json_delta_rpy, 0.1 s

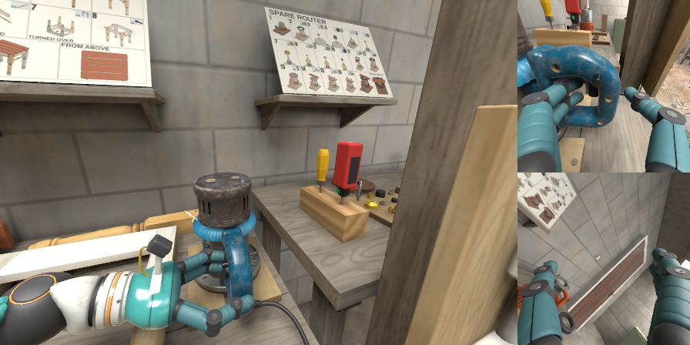R 461 -519 1157, 89 -20 41, -45 -47 76, 126, tips 0 -75 146, 12 74 147, -12 74 147. L 441 38 790, 34 -92 -19, -94 -34 0, 56, tips 0 37 145, 12 -36 147, -12 -36 146. Base. Head 1 16. Camera 199 1 1043, 96 1 -28, 1 -100 0

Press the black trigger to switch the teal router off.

{}
